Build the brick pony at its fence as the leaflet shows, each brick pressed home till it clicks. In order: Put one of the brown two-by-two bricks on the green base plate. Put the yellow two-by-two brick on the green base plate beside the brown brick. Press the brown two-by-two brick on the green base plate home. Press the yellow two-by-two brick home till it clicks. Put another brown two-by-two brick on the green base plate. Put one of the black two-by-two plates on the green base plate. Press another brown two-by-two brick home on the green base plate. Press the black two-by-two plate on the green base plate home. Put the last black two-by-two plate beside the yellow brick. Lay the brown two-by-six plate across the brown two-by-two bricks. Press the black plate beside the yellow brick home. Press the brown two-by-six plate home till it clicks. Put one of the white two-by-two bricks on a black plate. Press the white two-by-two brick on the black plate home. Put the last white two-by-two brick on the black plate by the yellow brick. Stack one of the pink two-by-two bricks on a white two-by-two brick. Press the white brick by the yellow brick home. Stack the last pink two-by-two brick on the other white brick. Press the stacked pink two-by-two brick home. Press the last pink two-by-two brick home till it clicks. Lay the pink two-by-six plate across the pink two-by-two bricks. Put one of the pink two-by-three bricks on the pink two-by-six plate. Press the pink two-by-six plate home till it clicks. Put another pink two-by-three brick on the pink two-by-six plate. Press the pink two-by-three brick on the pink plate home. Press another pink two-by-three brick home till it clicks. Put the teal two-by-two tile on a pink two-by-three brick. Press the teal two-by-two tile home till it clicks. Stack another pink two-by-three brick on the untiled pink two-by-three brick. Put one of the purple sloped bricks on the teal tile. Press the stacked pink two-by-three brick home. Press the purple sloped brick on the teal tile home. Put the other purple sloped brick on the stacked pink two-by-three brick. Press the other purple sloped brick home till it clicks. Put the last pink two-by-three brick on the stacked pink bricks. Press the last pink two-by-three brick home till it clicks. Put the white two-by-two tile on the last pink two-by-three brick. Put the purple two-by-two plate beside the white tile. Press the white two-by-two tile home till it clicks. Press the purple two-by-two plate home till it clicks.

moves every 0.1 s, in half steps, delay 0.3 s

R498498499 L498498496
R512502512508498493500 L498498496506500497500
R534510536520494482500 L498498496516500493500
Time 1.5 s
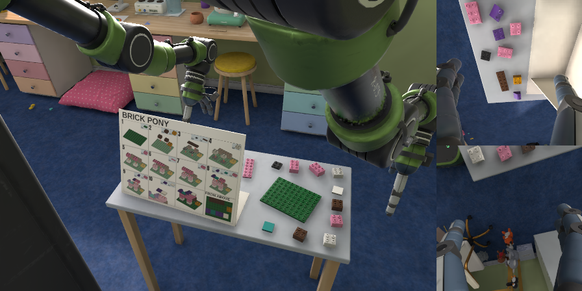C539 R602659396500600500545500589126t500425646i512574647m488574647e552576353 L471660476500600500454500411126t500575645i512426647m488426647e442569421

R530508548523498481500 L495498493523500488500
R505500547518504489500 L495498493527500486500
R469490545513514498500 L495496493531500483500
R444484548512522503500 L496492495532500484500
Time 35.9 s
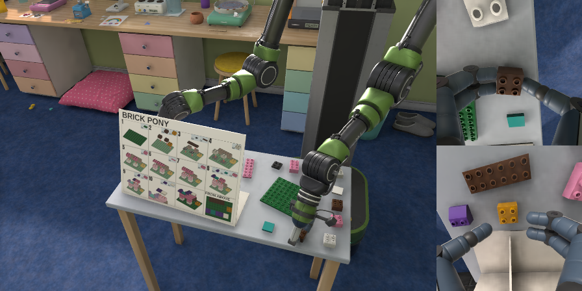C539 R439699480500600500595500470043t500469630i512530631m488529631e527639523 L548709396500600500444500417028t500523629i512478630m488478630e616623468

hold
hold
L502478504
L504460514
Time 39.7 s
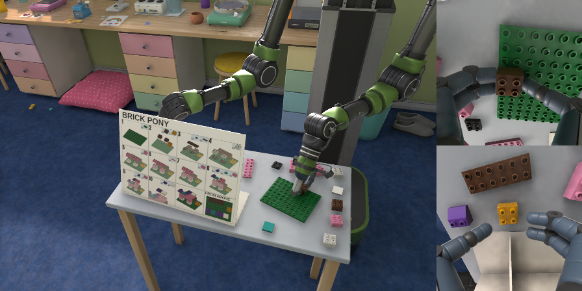C539 R439700480500600500595500470043t500469630i512529631m488529631e527639523 L557707440501600503441503419028t500522628i512478630m488478630e640642498

R503524502i500495500m500495500 L502464501497500501500t500496500i500503500m500503500
R502518501502500501500t500505500i500495500m500495500 L502468501496500502500t500494498i500505499m500505499
R502510501t500505500i500495500m500495500 L502480501496500502500t500496500i500505500m500504500
R502504501t500505500i500495500m500495500 L502490501496500502500t500496501i500504501m500504501
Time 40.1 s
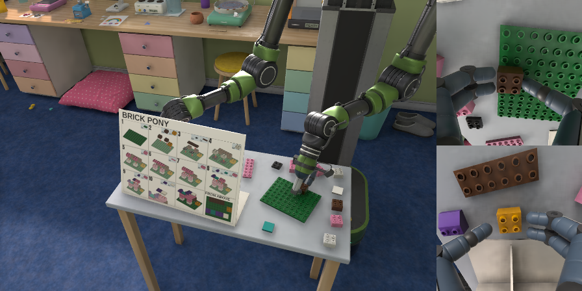C539 R438706480500600500596500471041t500470630i512529631m488529631e527639523 L557705440501600503441503419033t500525629i512475630m488475630e640642498

Rt500505500i500495500m500495500 L502494501i500504501m500504501
Rt500501499i500499500m500499500 Lt500496501i500504501m500504501
Rt500503498i500498499m500498499 L502498501t500495500i500505500m500505500
Rt500506496i500496498m500496498 L502500501t500495500i500505500m500505500
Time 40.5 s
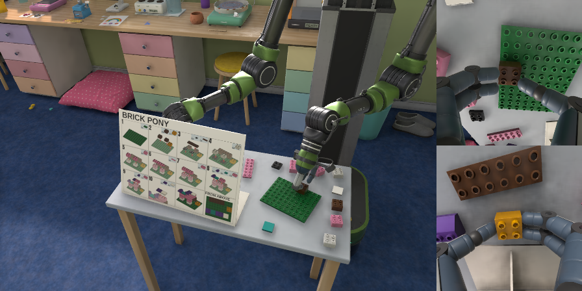C539 R438709480500600500596501471029t500477630i512523631m488523631e526639523 L557701440500600501441501419022t500519629i512480630m488480630e641642499

Rt500507497 Lt500495500i500505500m500505500
Rt500507497i500495498m500495498 L502500501t500495500i500505500m500505500
L502500501t500495500i500505500m500505500
Lt500495500i500505500m500505500
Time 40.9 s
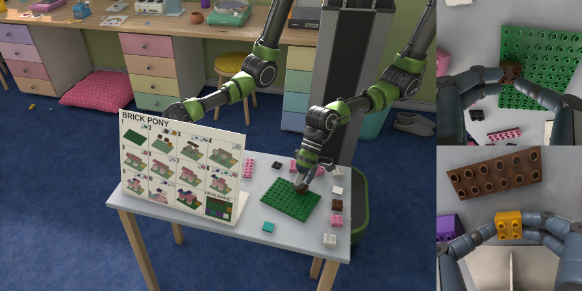C539 R439709480500600500596501471028t500477629i512522631m488522631e526639523 L557701440500600500441500419011t500514629i512485631m488486631e641642499

L502502501t500496500i500505500m500505500
L502504501t500499500i500501500m500501500
L502510501t500497498i500503498m500503498
L503516502t500495497i500504498m500504498
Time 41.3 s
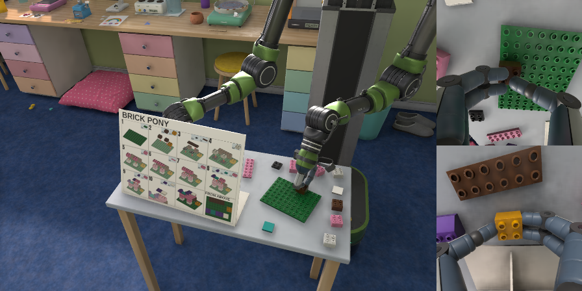C539 R439709480500600500596501471027t500478629i512522631m488522631e526639523 L557701440500600500441500419000t500508629i512491631m488491631e641642499

L505520503t500494496i500505497m500505497
L507522504i500503499
L507526504
L507526504m500502500
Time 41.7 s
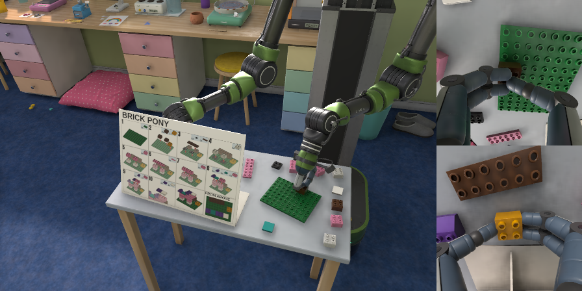C539 R439709480500600500596501471027t500478629i512522631m488522631e526639523 L557703440500600500441500419000t500504628i512495629m488495630e641642499

L508526502t500497499
hold
hold
hold
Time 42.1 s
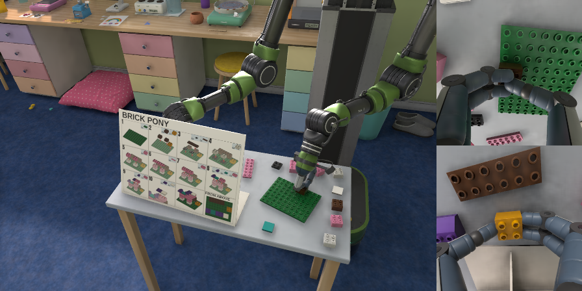C539 R439709480499600500596501471027t500478629i512522631m488522631e526639523 L557704440499600500441499419000t500503626i512497627m488496627e642642499

hold
hold
R499498497
hold
hold
R501500498
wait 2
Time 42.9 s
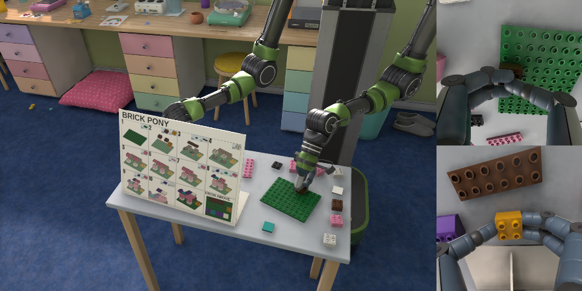C539 R438708480499600500596501471027t500478629i512522631m488522631e526639522 L557704440499600500441499419000t500503626i512497626m488496626e642642499

R505478499500498500500 L504504500
R516458496500496500500 L501486498
R547446491500488500500 L501474498
R582448486500478500500 L505468499500498500500
R610454483500472500500t500505498 L529468498500492500500t500504500i500496501m500496501
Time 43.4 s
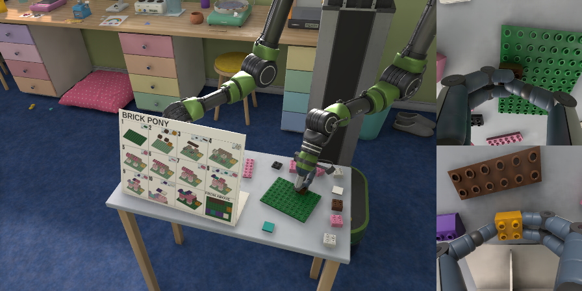C539 R439707480499600500596501471027t500478629i512522631m488522631e526639522 L557704440500600500441500419000t500503627i512497627m488496627e642642499

R624462482498468499500 L558474497500482500500t500517502i500485502m500485502
R628468480499466497500 L586476492500474500500t500524502i500476502m500476502
R627472477499466497500 L604476489500468500500t500522502i500480501m500480501
R625474476501466498500 L614474488500466500500t500513500i500487500m500487500
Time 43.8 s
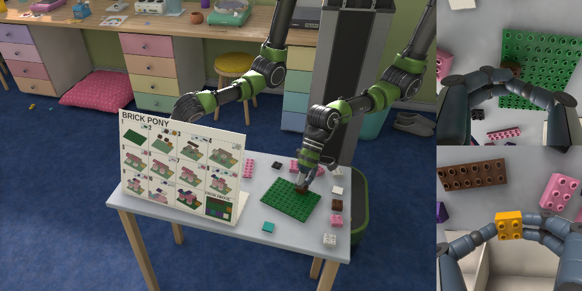C539 R452699477499600500599501483027t500478629i512522631m488522631e535642527 L559699439500600500443500418000t500505628i512494629m488494629e642643499

R627474477501466498500 L616474487498466499500
R627474477499466497500 L618474488498464499500
R627474472499466497500 L618474488498464499500
R625478469499466497500 L618474488501464498500
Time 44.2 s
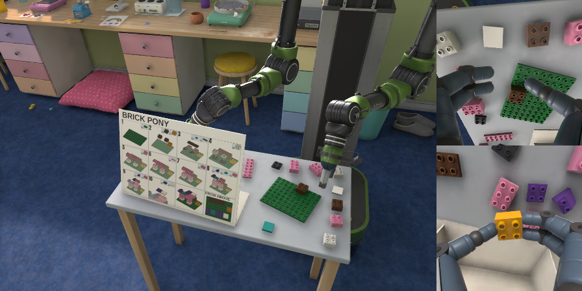C539 R473694473500600500600500503027t500478629i512522631m488522631e548644536 L576695437499600500459500409040t500529630i512472631m488472631e652644504

R623482460499466497500 L616476487501466498500
R621488455499466497500 L607478488501468498500
R620492450499466497500 L594480490499472497500
R617496443499466497500 L574484492498478499500
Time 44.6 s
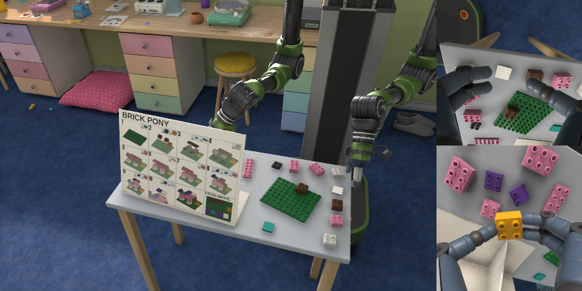C539 R494690468500600500597500523027t500478629i512522631m488522631e555645544 L596691435499600500478500402043t500530629i512470631m488470631e661645511

R615500438499466497500 L558488497498482499500
R612504431499466497500 L534492497
R610508427499468497500
R609510425501468498500 L506498501
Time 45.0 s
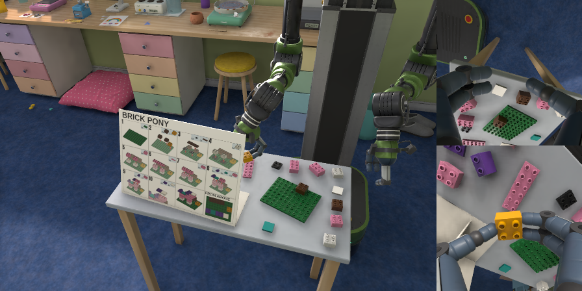C539 R514689459500600501591500541027t500478629i512522631m488522631e556644548 L611688433499600500494500400043t500530629i512470631m488470631e665644517

R607510424501468498500
R607510424499468497500
R607510424499468497500
R607514424499468497500
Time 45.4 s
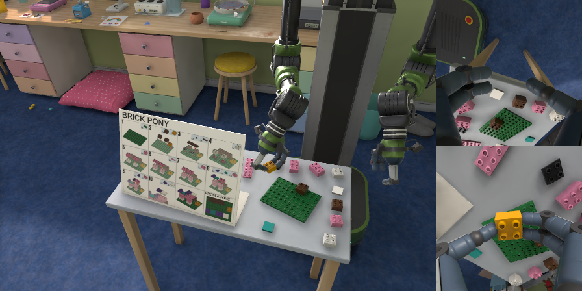C539 R532690447500600501582499558027t500478629i512522631m488522631e554645543 L614687433500600500497500400043t500530629i512470631m488470631e666644519

R603520426499468497500
R589536439498472499500
R570550451498478499500
R545558471498486499500
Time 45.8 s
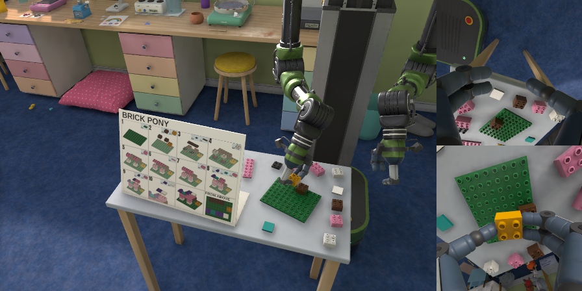C539 R550692434501600502569498572027t500478629i512522631m488522631e554644533 L614687433500600500497500400043t500530629i512470631m488470631e666644519

R522554485
R509536496
R502518501
Rt500505499i500494497m500494497
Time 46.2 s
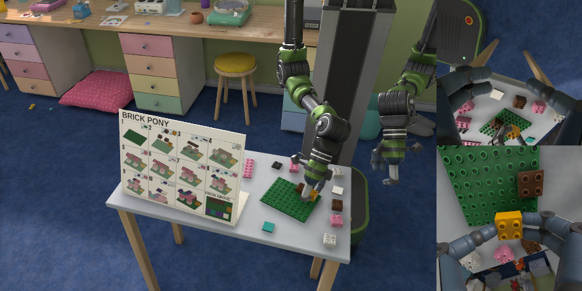C539 R562701426501600502560498580027t500478629i512522631m488522631e556643525 L615687433500600500497500400043t500530629i512470631m488470631e666644519

hold
hold
hold
hold
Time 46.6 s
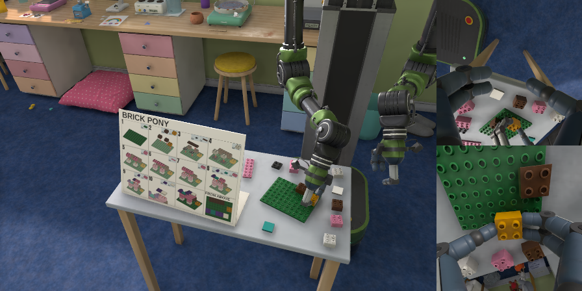C539 R562704426501600502559498580027t500477629i512522630m488522630e557643524 L614687433500600500497500400043t500530629i512470631m488470631e666644519

hold
L497498501
hold
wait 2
R500502504495498504500
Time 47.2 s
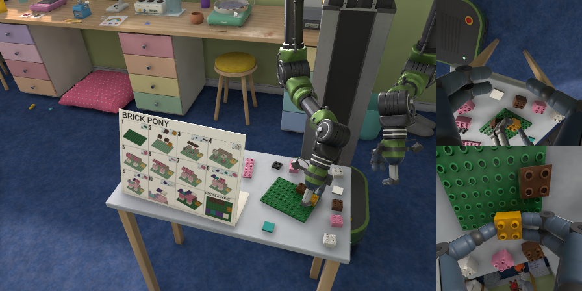C539 R562704426501600501560498580027t500477630i512521630m488521630e557643524 L614687433500600500497500400043t500530629i512470631m488470631e666644519

R500506507490498508500
R500508507490498508500
R501508505
R501510503t500507497i500496499m500496499
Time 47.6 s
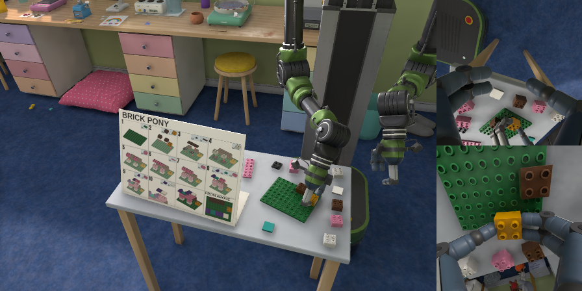C539 R562704426500600500559500581027t500477630i512521630m488521630e557643525 L614687433500600500497500400043t500530629i512470631m488470631e666644519

R501512503
R500512500
R501512503
R501512503
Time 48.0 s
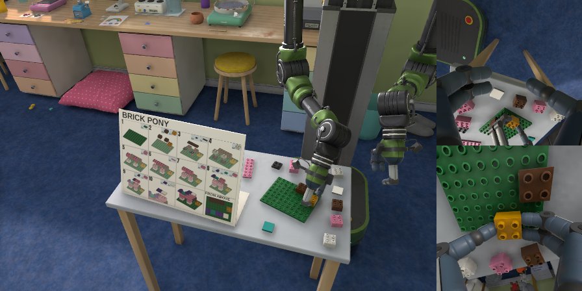C539 R562706427497600497559504581027t500477630i512521630m488521630e556644527 L614687433500600500497500400043t500530629i512470631m488470631e666644519

R501512503
hold
hold
hold
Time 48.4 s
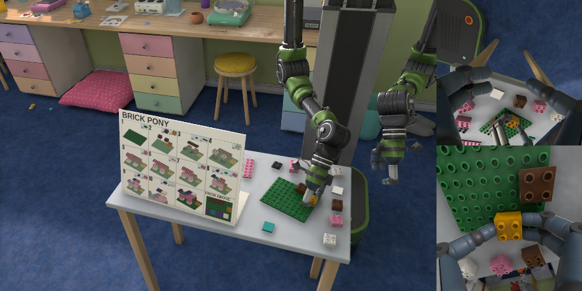C539 R562707426497600496559505581027t500478629i512521629m488522629e556643527 L614687433500600500497500400043t500530629i512470631m488470631e666644519

R499500502502500501500
R500494500503500502500
hold
R500498500
R501500503
R501502503
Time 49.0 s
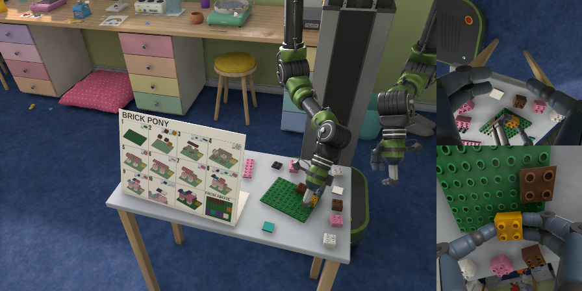C539 R562706426496600497559504581027t500478629i512522630m488522630e557644526 L614687433500600500497500400043t500530629i512470631m488470631e666644519

hold
R499504502
R499506502
R500510504
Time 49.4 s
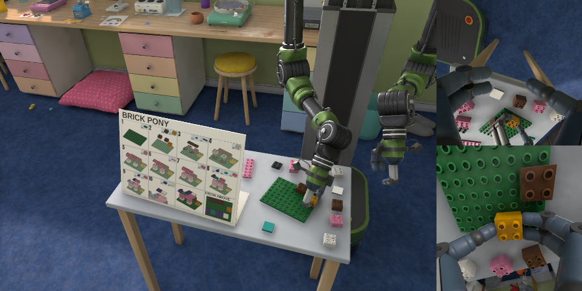C539 R562707426496600498559504581027t500478629i512522630m488522630e557643526 L614687433500600500497500400043t500530629i512470631m488470631e666644519

hold
hold
hold
R498504503t500503499i500497499m500497499
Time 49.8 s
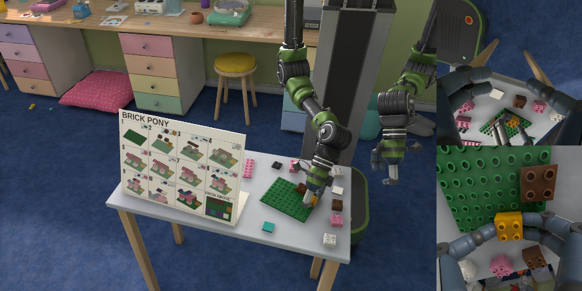C539 R562707426496600498559504581027t500478629i512522630m488522630e557643526 L614687433500600500497500400043t500530629i512470631m488470631e666644519

R498500503t500500501i500499500m500499500
Rt500498500i500501500m500501500
R499496502t500497500i500503500m500503500
R501484503t500497499i500504500m500504500
R501470503t500501499i500500501m500500501
R501464503501500498500t500505499i500497500m500497500
R499468502502500497500t500508498i500494499m500494499
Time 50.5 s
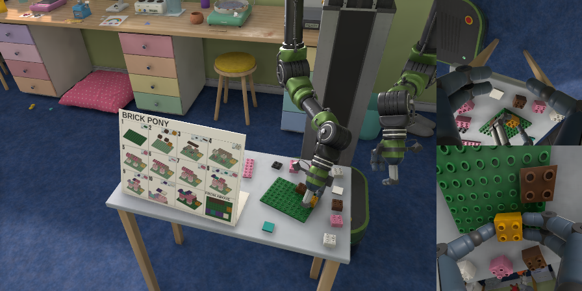C539 R562707426496600498559504581032t500475629i512524630m488524630e557643526 L614687433500600500497500400043t500530629i512470631m488470631e666644519

R497478501503500495500t500504501i500495500m500495500
R497488501503500495500t500503501i500496500m500496500
R497494501503500495500t500503501i500496501m500496501
Rt500504501i500496501m500496501
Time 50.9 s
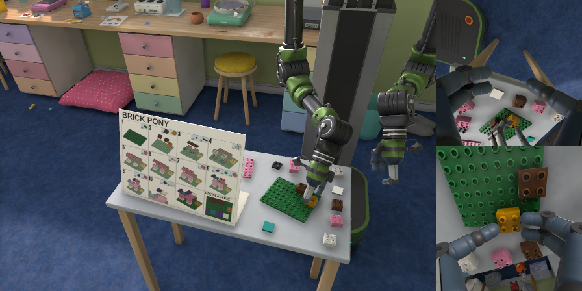C539 R562702427497600499559503581024t500480628i512521630m488521630e557643526 L614687433500600500497500400043t500530629i512470631m488470631e666644519

Rt500505500i500496500m500495500
R501500503t500505500i500495500m500495500
Rt500505500i500495500m500495500
R501502503t500505500i500495500m500495500
